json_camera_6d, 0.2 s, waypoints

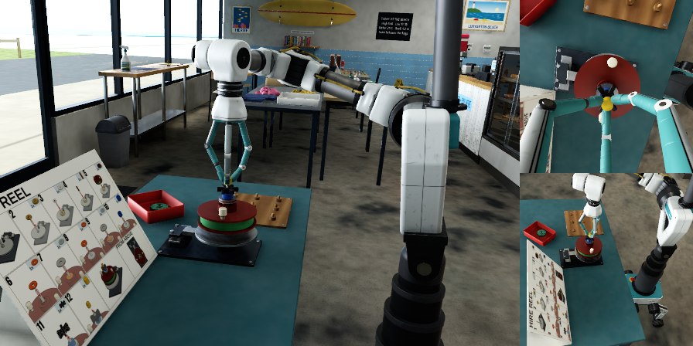R -80 12 1105, -5 95 29, 88 18 -43, 13, tips 0 -11 198, 12 7 199, -12 7 199. Base. Camera 540, 5 -95 -29
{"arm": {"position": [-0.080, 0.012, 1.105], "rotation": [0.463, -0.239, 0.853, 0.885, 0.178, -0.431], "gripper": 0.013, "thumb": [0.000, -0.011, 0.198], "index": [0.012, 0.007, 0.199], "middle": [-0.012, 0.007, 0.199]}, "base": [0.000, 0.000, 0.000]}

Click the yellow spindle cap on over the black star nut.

{"arm": {"position": [-0.081, 0.015, 1.107], "rotation": [0.463, -0.238, 0.853, 0.885, 0.178, -0.431], "gripper": 0.000, "thumb": [0.000, -0.002, 0.195], "index": [0.000, 0.000, 0.194], "middle": [0.001, 0.000, 0.194]}, "base": [0.001, 0.000, 0.000]}
